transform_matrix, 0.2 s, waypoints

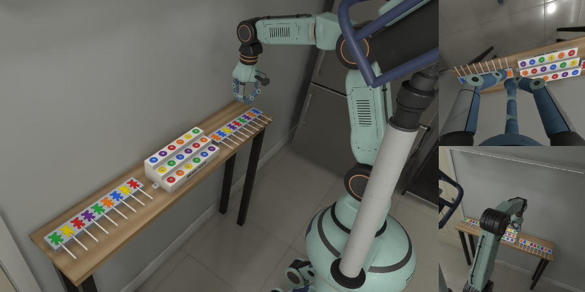R 471 -39 294, -2 0 -100, 67 74 -2, 12, tips 0 -18 147, -6 -3 134, -16 9 147. Base. Camera -58 828 908, 44 -63 -64, -77 -63 9
matrix: -0.739 0.674 -0.021 0.471 0.674 0.739 -0.002 -0.039 0.014 -0.016 -1.000 0.294; gripper: 0.012; thumb: 0.000 -0.018 0.147; index: -0.006 -0.003 0.134; middle: -0.016 0.009 0.147
base: 0.000 0.000 0.000

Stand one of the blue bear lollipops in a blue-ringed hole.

matrix: -0.557 0.830 -0.019 0.478 0.831 0.557 0.003 -0.047 0.013 -0.015 -1.000 0.274
